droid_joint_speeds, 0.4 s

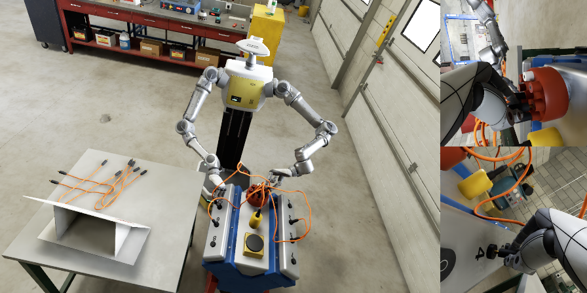R joints 40 23 -52 77 -15 -32 42, 793 -46 42, 62 -3 -78, 65 58 49, 1, tips 16 38 135, 17 63 136, 7 48 68, -12 47 60. L joints 41 62 -43 100 116 -41 -114, 686 224 117, 70 -36 -61, 43 90 -4, 2, tips 16 -37 134, 18 -62 135, 7 -49 67, -11 -47 60. Torso joints 771. Base. Camera 1643 -83 1200, -75 0 -66, -13 98 14

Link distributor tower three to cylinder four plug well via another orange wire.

[-0.01, -0.08, 0.02, -0.12, -0.08, 0.06, 0.02, 1.00, 0.000, 0.000, 0.000, 0.000, 0.000, 0.000, 0.000, 0.000, 0.000, 0.000, 0.000, 0.000, -0.04, -0.05, 0.01, -0.07, 0.00, -0.02, -0.07, 1.00, 0.003, 0.000, -0.002, 0.000, 0.000, 0.000, 0.000, 0.000, 0.000, 0.000, 0.000, 0.000, -0.001, 0.000, 0.000, 0.000]
